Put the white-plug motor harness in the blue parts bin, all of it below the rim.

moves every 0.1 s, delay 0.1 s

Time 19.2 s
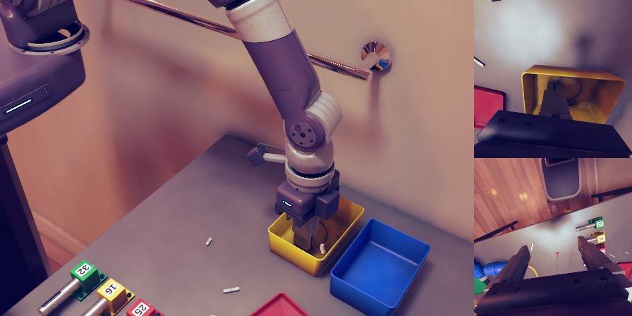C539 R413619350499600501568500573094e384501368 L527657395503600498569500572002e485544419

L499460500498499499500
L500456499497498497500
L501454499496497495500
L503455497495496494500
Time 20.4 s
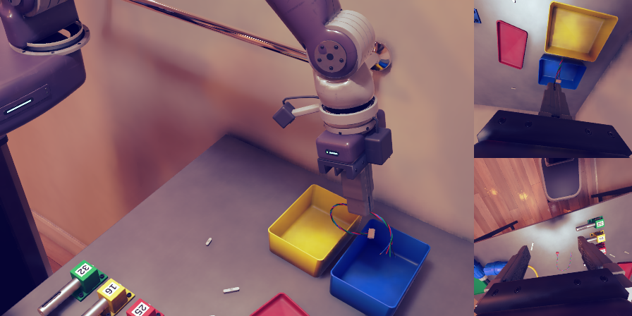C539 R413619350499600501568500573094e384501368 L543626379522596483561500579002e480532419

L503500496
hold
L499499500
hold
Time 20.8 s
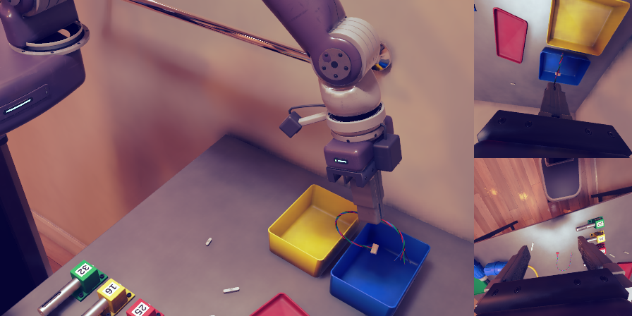C539 R413619350500600501568500573094e384501368 L545626377525595482560500580002e481534418

hold
hold
hold
L499500500
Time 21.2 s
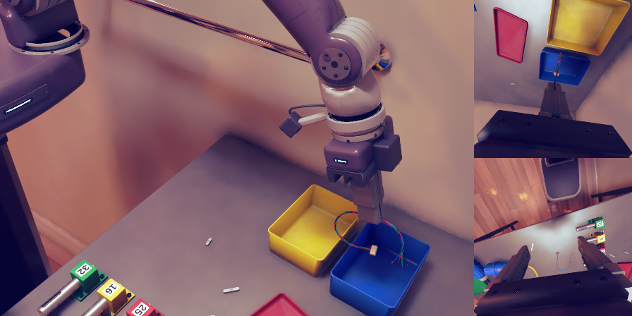C539 R413619350500600501568500573094e384501368 L545626377525595482560500580002e481534418

L502505498
L505511496
L509518493499499500500
L511523492
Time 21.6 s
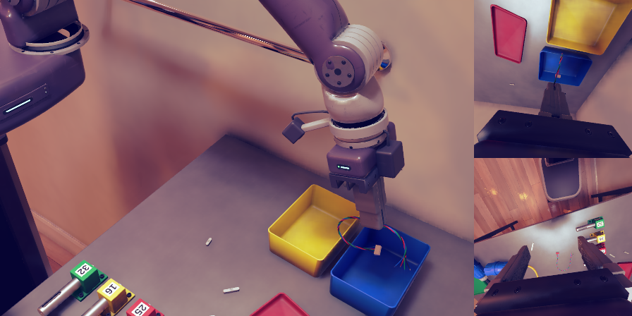C539 R412619350500600500568500573094e384501368 L547630376525595482560500580002e483540417

L510526493
L509526495
L509525502
L510523509
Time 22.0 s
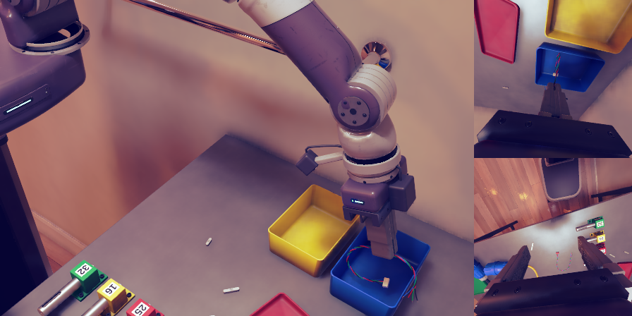C539 R413619350500600500568500573094e384501368 L552641373524595482560500580002e486550415

L511521515
L511519518
L509520516
L506521512
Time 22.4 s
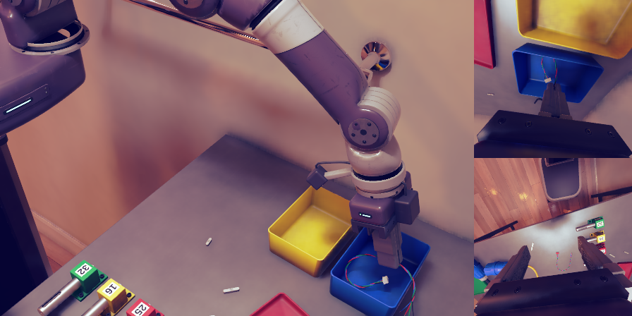C539 R413619350500600500568500573094e384501368 L557651378524595481560501580002e490559417

L503517507
L501511504
L499504502
hold
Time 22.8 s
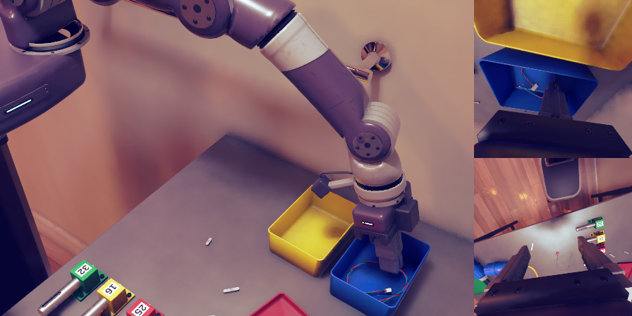C539 R413619350500600500568500573094e384501368 L559659382524595481560501580002e492566419

hold
hold
L499499500
L499499500500500500521
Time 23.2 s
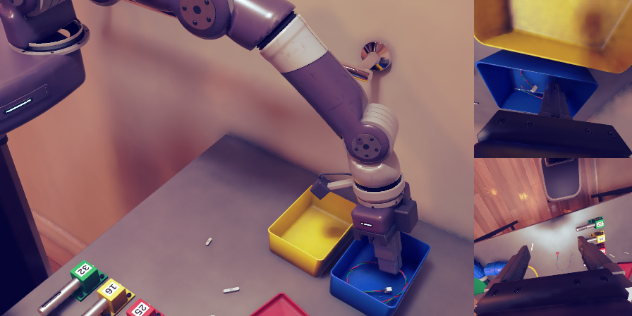C539 R413619350500600500568500573094e384501368 L559659382525595481560501580002e492566419

hold
hold
hold
hold
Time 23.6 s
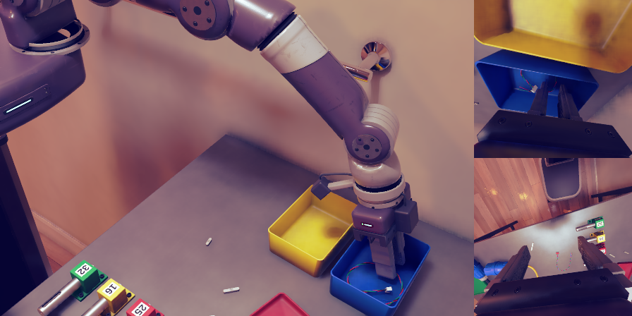C539 R413619350499600500568500573094e384501368 L559659382525595481560501580023e492566419

L499494500
L499486500
L498476501
L498467501500500500507
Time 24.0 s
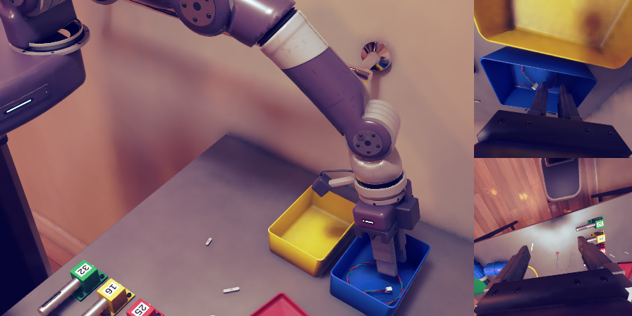C539 R413619350499600500568500573094e384501368 L559656382525595481560501580023e492564419

L496459501
L492456502500500500516
L483460504
L473469507501500501510
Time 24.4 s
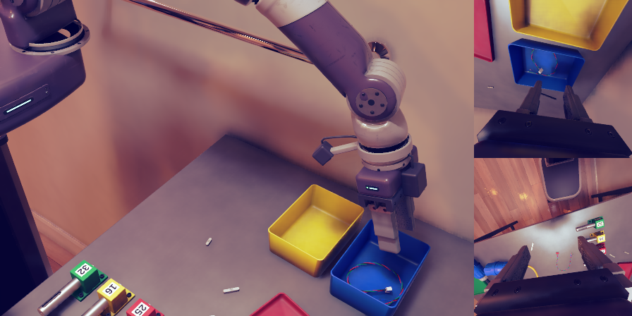C539 R413619350499600501568500573094e384501368 L558640382525595481559500580046e489550420

L469479508
L471487507
L478492505
L484496504
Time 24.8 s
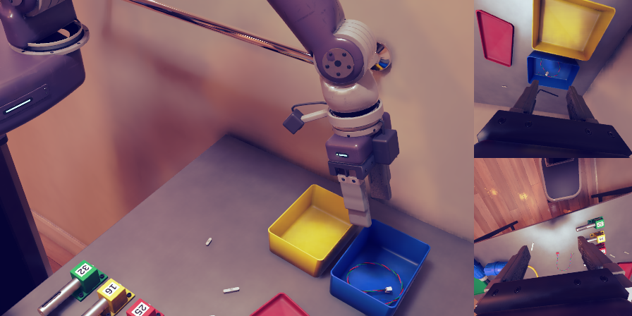C539 R412619350499600501568500573094e384501368 L546630385525595481559500580056e482534422

L491498502
L496498501
hold
hold
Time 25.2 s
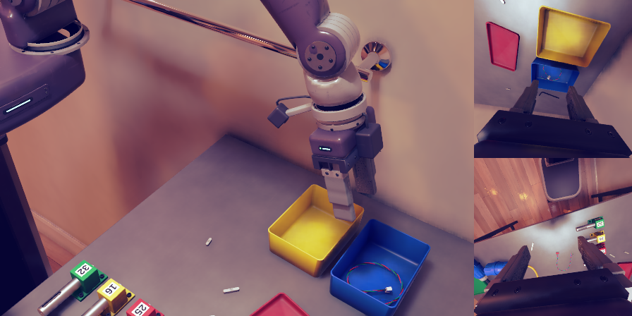C539 R413619350499600501568500573094e384501368 L542629386525595481560500580056e480531423

hold
hold
hold
hold
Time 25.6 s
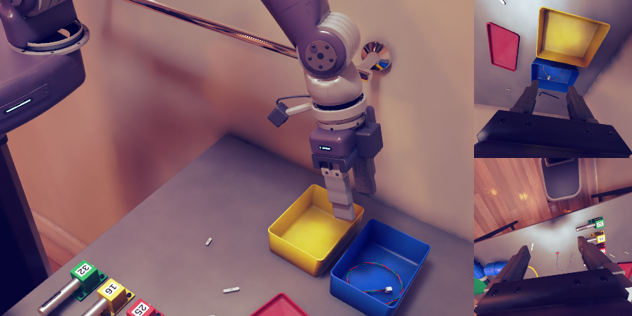C539 R413619350500600500568500573094e384501368 L542629386524595482560500580056e480531423

hold
hold
hold
hold
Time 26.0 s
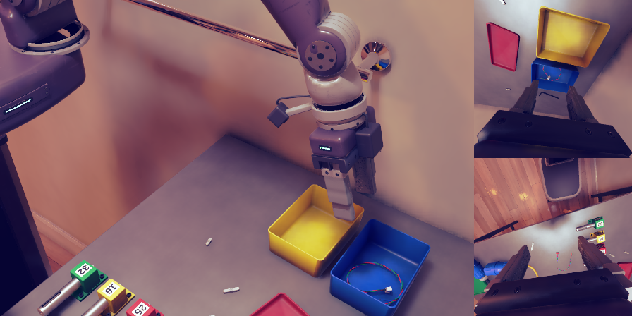C539 R413619350500600501568500573094e384501368 L542629386524595482560500580056e480531423

done
